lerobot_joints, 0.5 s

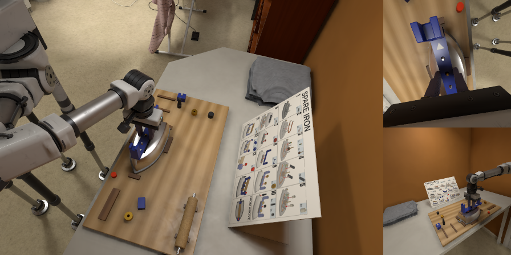R joints 66 106 -86 137 -76 81 160, 565 25 107, 0 1 -100, -100 0 0, 30. Torso joints 599. Base. Camera 786 -374 752, -10 59 -80, 96 27 7
{"j1.pos": 65.8, "j2.pos": 105.5, "j3.pos": -86.4, "j4.pos": 136.8, "j5.pos": -76.4, "j6.pos": 80.9, "j7.pos": 160.4, "grip.pos": 27, "t1.pos": 599.0, "forward.pos": 0.0, "left.pos": 0.0, "turn_left.pos": 0.0}

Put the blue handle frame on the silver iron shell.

{"j1.pos": 65.6, "j2.pos": 105.4, "j3.pos": -87.1, "j4.pos": 136.9, "j5.pos": -77.1, "j6.pos": 80.5, "j7.pos": 160.6, "grip.pos": 17, "t1.pos": 598.9, "forward.pos": 0.0, "left.pos": 0.0, "turn_left.pos": 0.0}
